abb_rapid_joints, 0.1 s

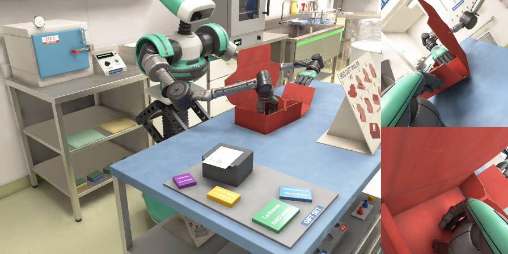R joints 73 20 -49 68 89 -96 -71, 548 -51 867, 0 -1 -100, -37 93 -1, 22, tips 18 27 124, 21 63 124, 5 66 124, -12 67 122, -27 70 109. L joints 50 43 -15 70 110 -95 -75, 543 265 899, 3 -49 -87, -8 87 -49, 95, tips 15 9 124, 21 -102 125, 4 -102 125, -13 -103 122, -28 -102 103. Torso joints 192. Base. Camera 1266 -1239 1424, -64 66 -39, 73 68 -3
T_ROB_R: MoveAbsJ [73.3,19.6,-49.1,67.9,89.1,-95.8,-71.2], vmax, fine, tool0;
T_ROB_R: g_MoveTo 22.3;
T_ROB_R: Set_thumb [18.4,27.1,124.0];
T_ROB_R: Set_index [21.1,63.0,124.4];
T_ROB_R: Set_middle [4.5,65.7,124.3];
T_ROB_R: Set_ring [-12.5,67.5,122.0];
T_ROB_R: Set_little [-27.3,69.7,109.0];
T_ROB_L: MoveAbsJ [50.2,42.6,-14.7,70.0,110.3,-94.8,-74.9], vmax, fine, tool0;
T_ROB_L: g_MoveTo 95.2;
T_ROB_L: Set_thumb [15.0,8.5,123.9];
T_ROB_L: Set_index [20.8,-101.7,125.3];
T_ROB_L: Set_middle [4.0,-101.6,125.2];
T_ROB_L: Set_ring [-12.6,-102.7,121.7];
T_ROB_L: Set_little [-28.0,-102.1,103.5];
Set_torso [191.6];
Set_base [0.0,0.0,0.0];

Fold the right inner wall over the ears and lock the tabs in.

T_ROB_R: MoveAbsJ [72.1,19.3,-49.5,66.3,88.9,-94.7,-72.9], vmax, fine, tool0;
T_ROB_R: g_MoveTo 19.8;
T_ROB_R: Set_thumb [15.4,30.1,124.0];
T_ROB_R: Set_index [21.2,64.8,125.2];
T_ROB_R: Set_middle [4.5,65.8,124.3];
T_ROB_R: Set_little [-27.4,69.2,109.0];
T_ROB_L: MoveAbsJ [50.5,39.2,-13.9,67.5,113.2,-95.6,-76.4], vmax, fine, tool0;
T_ROB_L: g_MoveTo 85.6;
T_ROB_L: Set_thumb [15.0,-0.5,125.9];
T_ROB_L: Set_index [20.8,-96.7,126.3];
T_ROB_L: Set_middle [4.0,-98.6,125.2];
T_ROB_L: Set_ring [-12.6,-100.0,121.7];
T_ROB_L: Set_little [-28.0,-100.1,104.5];
Set_torso [190.6];
Set_base [-0.1,-0.1,0.0];
